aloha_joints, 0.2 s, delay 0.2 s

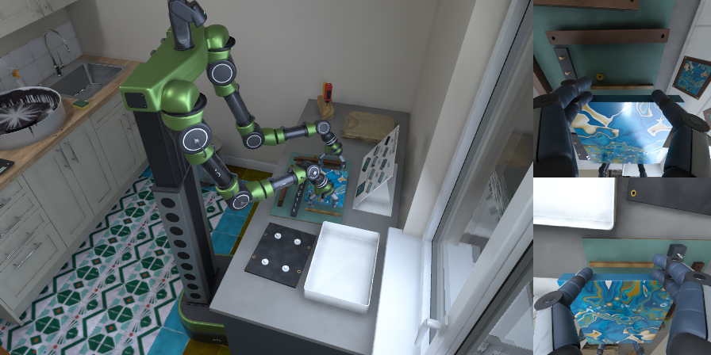R joints -36 15 77 -23 -58 -134, 536 81 137, 0 10 -100, -100 2 0, 84, tips 0 -51 146, 12 50 147, -12 50 147. L joints 21 11 83 28 -64 142, 571 345 141, -2 -9 -100, 97 -23 0, 84, tips 0 51 146, 12 -50 147, -12 -50 147. Torso joints 799. Base. Camera 491 -1180 1443, -12 73 -67, 99 14 -3
[0.361, 0.194, 1.441, 0.492, -1.108, 2.476, 0.66, 0.000, 0.051, 0.146, 0.012, -0.050, 0.147, -0.012, -0.050, 0.147, -0.632, 0.256, 1.344, -0.398, -1.005, -2.346, 0.66, 0.000, -0.051, 0.146, 0.012, 0.050, 0.147, -0.012, 0.050, 0.147, 0.799, 0.000, 0.000, 0.000]

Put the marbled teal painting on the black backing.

[0.358, 0.193, 1.455, 0.493, -1.129, 2.485, 0.56, 0.000, 0.041, 0.146, 0.012, -0.042, 0.147, -0.012, -0.043, 0.147, -0.634, 0.257, 1.363, -0.384, -1.018, -2.364, 0.67, 0.000, -0.052, 0.145, 0.012, 0.050, 0.147, -0.012, 0.050, 0.146, 0.799, 0.000, 0.000, 0.000]
